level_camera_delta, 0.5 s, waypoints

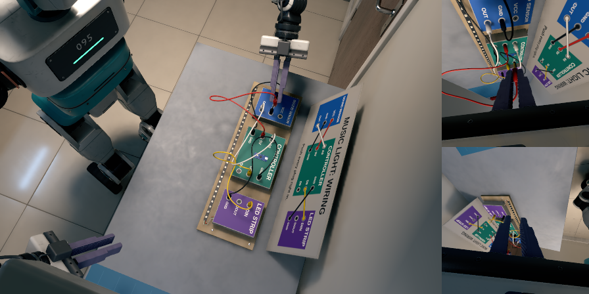R -238 844 75, 58 75 33, -69 23 69, 20. L 174 894 487, -10 64 -76, 96 -12 -23, 10. Camera 1071, 2 94 35, 100 -2 0

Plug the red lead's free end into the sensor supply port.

R500500500 L536578517498484515490
